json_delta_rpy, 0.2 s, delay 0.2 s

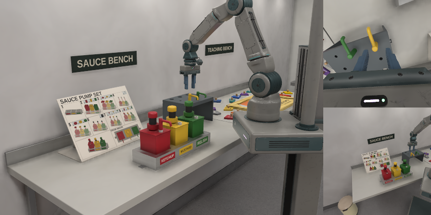R 372 -323 248, 0 1 -100, 81 59 0, 40. Base. Camera 508 1374 564, 1 -97 -25, -100 -1 -1

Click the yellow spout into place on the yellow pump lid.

{}
